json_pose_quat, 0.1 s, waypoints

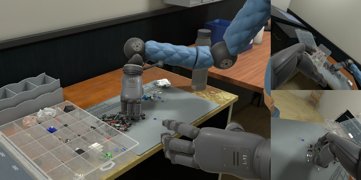R 446 -352 753, -1 -7 -100, 42 91 -6, 0, tips 17 39 108, 24 53 109, 6 44 75, -13 40 67. L 455 67 966, -20 -92 -33, -98 21 1, 96, tips 17 13 122, 29 -106 123, 6 -107 125, -18 -107 121. Camera 705 476 1266, -27 -86 -43, -95 30 1
{"right": {"position": [0.446, -0.352, 0.753], "rotation": [0.003, 0.213, 0.976, -0.033], "gripper": 0.000, "thumb": [0.017, 0.039, 0.108], "index": [0.024, 0.053, 0.109], "middle": [0.006, 0.044, 0.075], "ring": [-0.013, 0.040, 0.067]}, "left": {"position": [0.455, 0.067, 0.966], "rotation": [0.452, 0.516, -0.632, 0.360], "gripper": 0.096, "thumb": [0.017, 0.013, 0.122], "index": [0.029, -0.106, 0.123], "middle": [0.006, -0.107, 0.125], "ring": [-0.018, -0.107, 0.121]}}

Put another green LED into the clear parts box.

{"right": {"position": [0.446, -0.355, 0.753], "rotation": [0.004, 0.218, 0.975, -0.034], "thumb": [0.018, 0.041, 0.106], "index": [0.024, 0.050, 0.107], "middle": [0.006, 0.044, 0.074], "ring": [-0.013, 0.040, 0.066]}}
